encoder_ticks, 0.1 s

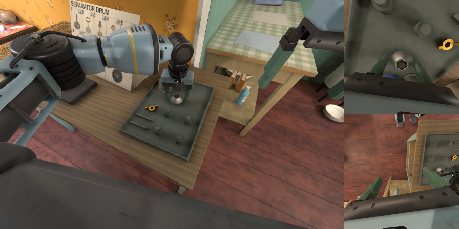R joints 152 40 -90 109 -61 101 -109, 431 -170 280, 0 0 -100, 0 100 0, 110. L joints 121 18 -97 76 91 -83 63, 587 82 31, 0 1 -100, -8 100 1, 68. Torso joints 348. Base. Camera 205 16 439, 57 13 -81, 22 -98 0
3772,2508,1024,3288,1349,3193,812,110,3424,2248,946,2912,3085,1100,2764,68,348,0,0,2048

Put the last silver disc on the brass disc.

3772,2508,1024,3288,1349,3193,811,110,3424,2248,946,2911,3085,1099,2763,52,348,0,0,2048
